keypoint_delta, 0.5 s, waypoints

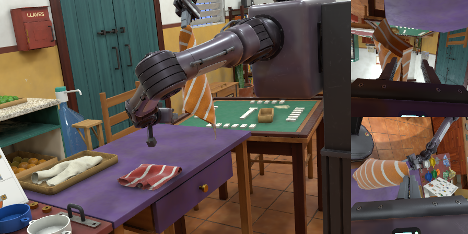R 31 45 1569, -17 68 -71, -52 -67 -52, 2. L -66 340 1400, 34 28 90, -94 -2 35, 53. Base. Camera 1341, -3 24 97, 99 11 0

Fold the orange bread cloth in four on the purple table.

R500503506498490490501496497 L544509496451486500449485533
